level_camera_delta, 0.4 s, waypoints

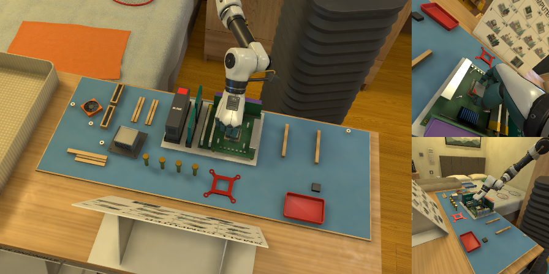R 134 1068 732, 2 100 -1, -21 0 -98, 22, tips 15 21 125, 15 72 126, 6 44 71, -10 40 63, -21 39 57. Base. Camera 1113, 4 83 55, 100 -5 0

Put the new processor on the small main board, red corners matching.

R500500502500500500485t500504500i500496500m500500500r500500500l500500500 B500500500
